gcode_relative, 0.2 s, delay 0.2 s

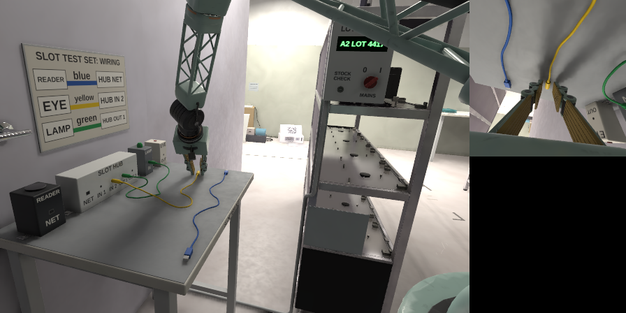R 662 -829 30, 15 -61 -78, 97 24 0, 29. Base. Camera 234 176 418, 24 -93 -29, -96 -27 4

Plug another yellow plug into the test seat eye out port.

G91 G1 X-0.1 Y0.0 Z0.5 A0.0 B0.0 C0.0 S0.5
